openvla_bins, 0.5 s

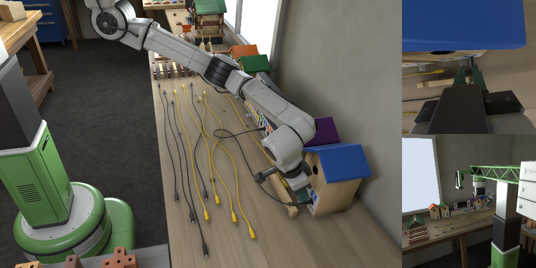R 297 176 827, 44 66 61, 22 57 -79, 21. Base. Camera 712, 0 -80 -60

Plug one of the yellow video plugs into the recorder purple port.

97 65 186 128 94 104 56 128 128 128
